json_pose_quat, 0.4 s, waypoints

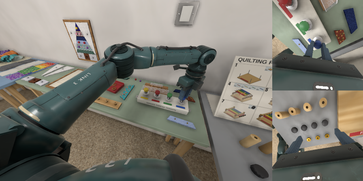R 314 -475 141, 0 0 -100, 0 -100 0, 110. L 514 -79 85, 0 0 -100, 70 -71 0, 25. Base. Head 21 40. Camera 109 30 406, 72 27 -64, 35 -94 0
{"right": {"position": [0.314, -0.475, 0.141], "rotation": [0.000, 1.000, 0.000, 0.000], "gripper": 0.110}, "left": {"position": [0.514, -0.079, 0.085], "rotation": [0.000, -0.925, -0.381, -0.001], "gripper": 0.025}, "base": [0.000, 0.000, 0.000], "head": [0.359, 0.690]}

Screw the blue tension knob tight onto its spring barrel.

{"left": {"position": [0.515, -0.079, 0.084], "rotation": [0.000, -0.999, 0.049, -0.001], "gripper": 0.015}}
